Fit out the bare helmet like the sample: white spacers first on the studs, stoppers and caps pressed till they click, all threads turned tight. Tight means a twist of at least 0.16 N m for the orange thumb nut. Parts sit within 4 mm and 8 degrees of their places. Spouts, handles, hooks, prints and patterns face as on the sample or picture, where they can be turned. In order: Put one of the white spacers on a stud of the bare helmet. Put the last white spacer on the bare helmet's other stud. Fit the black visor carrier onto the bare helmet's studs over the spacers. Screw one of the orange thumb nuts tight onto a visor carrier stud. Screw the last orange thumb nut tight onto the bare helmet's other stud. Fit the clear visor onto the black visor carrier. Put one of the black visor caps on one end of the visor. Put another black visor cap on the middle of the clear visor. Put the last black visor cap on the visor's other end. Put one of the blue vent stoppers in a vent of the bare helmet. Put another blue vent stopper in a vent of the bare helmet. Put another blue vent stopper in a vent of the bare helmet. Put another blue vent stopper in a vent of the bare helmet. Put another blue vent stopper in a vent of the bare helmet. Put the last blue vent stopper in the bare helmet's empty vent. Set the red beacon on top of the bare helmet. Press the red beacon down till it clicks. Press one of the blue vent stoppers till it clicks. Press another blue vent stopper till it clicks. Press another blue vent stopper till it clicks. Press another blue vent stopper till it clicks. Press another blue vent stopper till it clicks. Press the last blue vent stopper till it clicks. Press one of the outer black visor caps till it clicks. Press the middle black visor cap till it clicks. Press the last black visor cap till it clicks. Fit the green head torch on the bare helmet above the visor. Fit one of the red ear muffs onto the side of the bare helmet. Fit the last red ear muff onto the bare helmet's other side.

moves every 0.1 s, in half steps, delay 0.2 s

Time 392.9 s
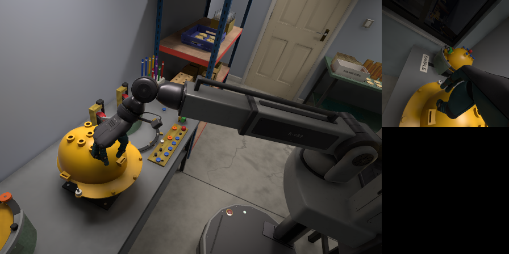C540 R468627358498600501428499431026t515527622i524568623m507568623r492531578l482532570e513580381

R543532593507466512500
R537538594507468512500
R532542597504468511500
R523544598502466508500
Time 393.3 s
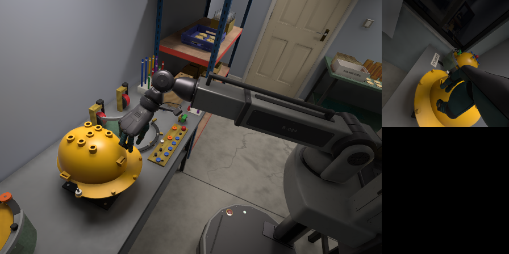C540 R479633377487599503448496415026t515527622i524568623m507568623r492531578l482532570e521587399

R519548598500466504500
R515550596499466498500
R512554595496466493500
R510556592496466489500
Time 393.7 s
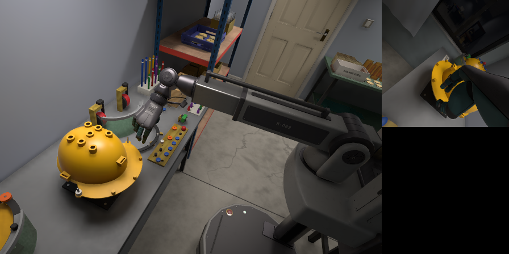C540 R484643398481598500471494404026t515527622i524568623m507568623r492531578l482532570e520596421

R508560588496468486500
R509564583497468483500
R513566581499468482500
R519572575500468484500
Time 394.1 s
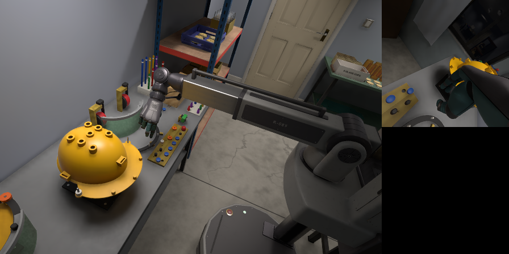C540 R487656418489599492496492400026t515527622i524568623m507568623r492531578l482532570e510608441

R524574567500468488500
R529570553500476493500
R531562537501486497500
R527546521
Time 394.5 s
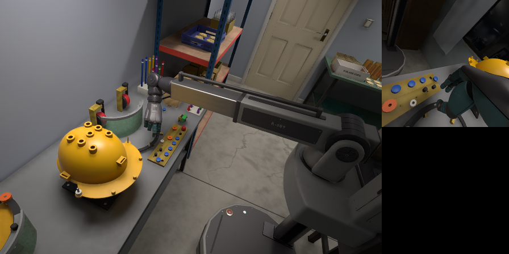C540 R492672433501599490519490402026t515527622i524568623m507568623r492531578l482532570e504622454

R519528512
R510512506
hold
hold
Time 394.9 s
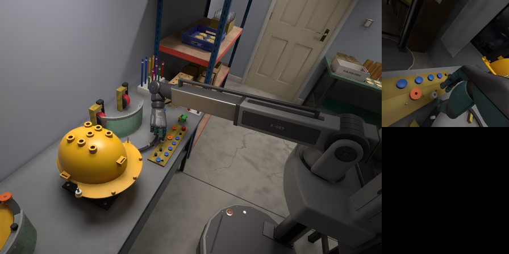C540 R497681438502599490523490403026t515527622i524568623m507568623r492531578l482532570e507629457

hold
hold
R499500498
hold
hold
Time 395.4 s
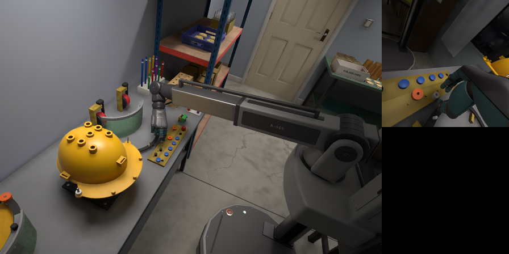C540 R497681437502600490523490403026t515527622i524568623m507568623r492531578l482532570e507628456

R506506499499502498500
R513514499499504498500
R512518500500504500500
R507520500501504502500
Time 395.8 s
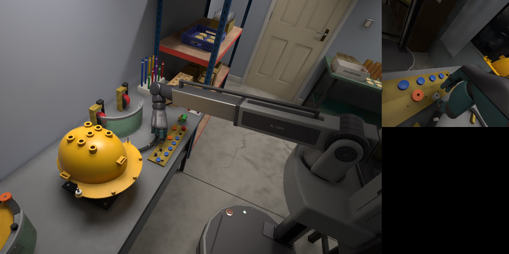C540 R499682437502599490521489403026t515527622i524568623m507568623r492531578l482532570e508630456

R503520501
R503518501
R501512502
hold
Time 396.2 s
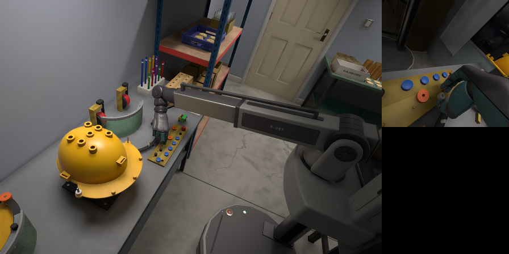C540 R500687437502600490519490402026t515527622i524568623m507568623r492531578l482532570e510633456

hold
Rt500503500i500494500
Rt500504500i500493499
Rt500505500i500493499
Rt500504500i500495499
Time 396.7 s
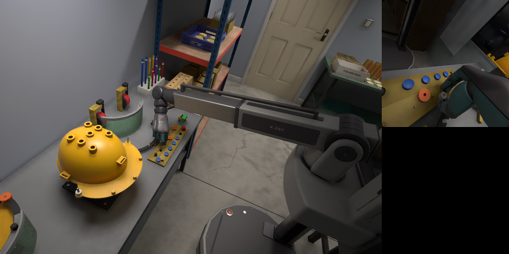C540 R500687437501600490519490402022t515529622i524563623m507569623r492531578l482532570e510634456

Rt500504500i500498500
Rt500504500i500499500
Rt500504500
Rt500504500i500496499
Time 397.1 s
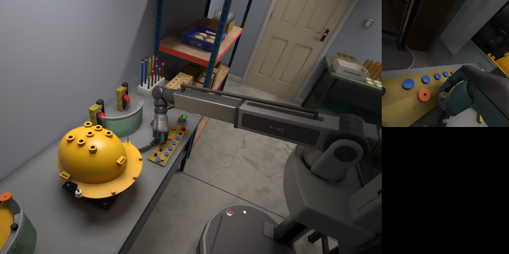C540 R500687437501600490519490402015t515534622i524560622m507569623r492531578l482532570e510634456

Rt500504500i500495499
Rt500499500
Ri499495499
Rt500502499i499499500
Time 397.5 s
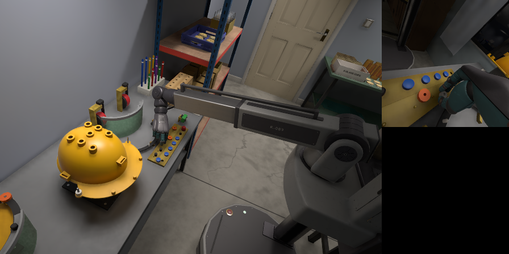C540 R500687437501600490519490402012t515536622i524557622m507569623r492531578l482532570e510634456

Rt501507498i499498499m500496499r500499498l500500499
Rt501509497i499497499m500495498r500499496l501499496
hold
Rr500499496l501499496
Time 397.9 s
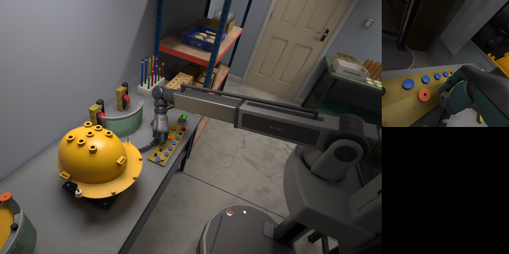C540 R500687437501599490519490402008t515539621i524556621m507569623r492531577l482532569e510634456

Rm499496499r500499496l501500497
Rr500499496l501500497
Rr500499496
R498496501t502506498i499496499m500495499r500499496l501500498
R498486501t502507498i499495499r500499496l501500497
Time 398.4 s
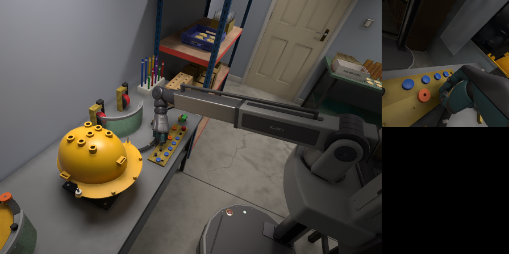C540 R500687437501599490519490402006t514540621i524556621m506568623r492530572l483531563e510634456

R499472498500506500500r500499496l501500497
R499464494499516498500t501506498i499496499r500500496l500500497
R497454488499524498500
R494444478500530500500r500500497
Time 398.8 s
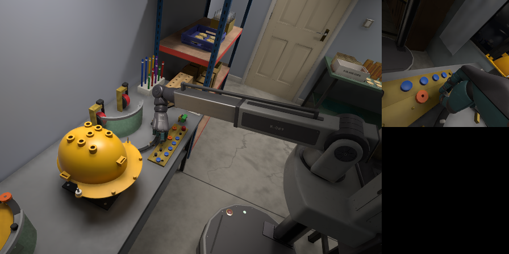C540 R499683436501599490516490402005t515540621i524554621m506566622r492528568l483531560e512629456

R493438472501534502500r500500497
R489438469499536503500t502507497m500497499
R487440466498536501500t502509497m500496499l501500499
R484440465498536501500i499496499m500495499r499500498
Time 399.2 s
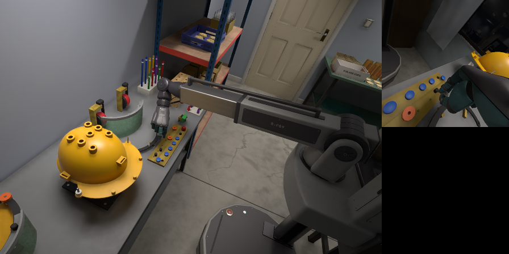C540 R498670431499600491492490401005t514540621i523554621m506566622r492529565l483531558e518618451

R483442464498536501500t502510496m500495498
R481442465500536500500m500494498
R478444462500536500500
R473446462498536501500
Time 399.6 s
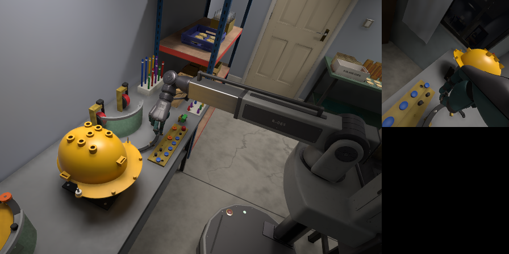C540 R494657423496599491465490407003t514541621i523554621m506566623r492528564l483531557e524606442

R469450460499536503500
R467454459501536502500
R461462458500536500500
R454470458498536501500
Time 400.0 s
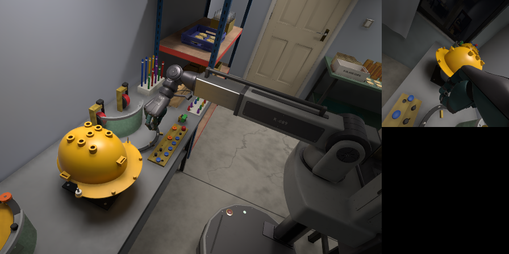C540 R488645414494600492441490420003t514541621i523554621m506566623r492528564l483531557e527596430

R448480459498536501500
R445494458501536502500
R447506462501534502500
R451516468498532501500
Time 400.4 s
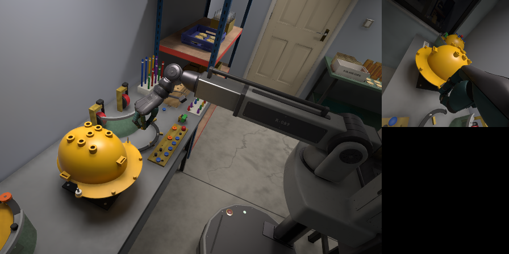C540 R477640405492600494421490439003t514541621i523554621m506566623r492528564l483531557e523593417

R461520477498526501500
R472518484501518502500
R486510492501510502500
R495504499
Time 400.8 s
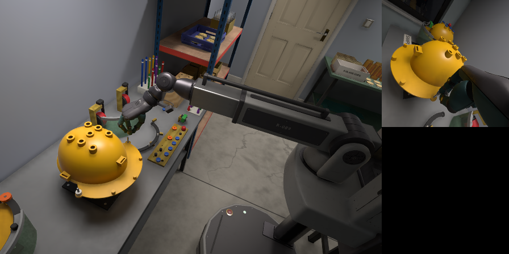C540 R468643398491600495410490458003t514541621i523554621m506566623r492528564l483531557e519595408

hold
hold
hold
hold
hold
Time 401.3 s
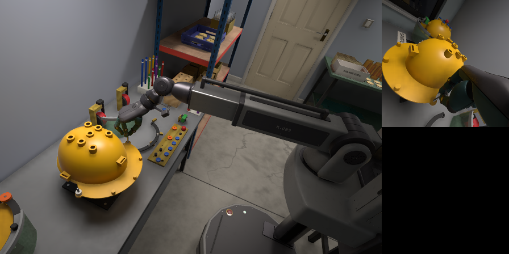C540 R466644397490599496409490461003t514541621i523554621m506566623r492528564l483531557e519596407

R500502504
hold
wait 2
R500494516t501505498i500499500m500497499r500500499
R501486534t499500500i499500500m499500500r500500501l499500500
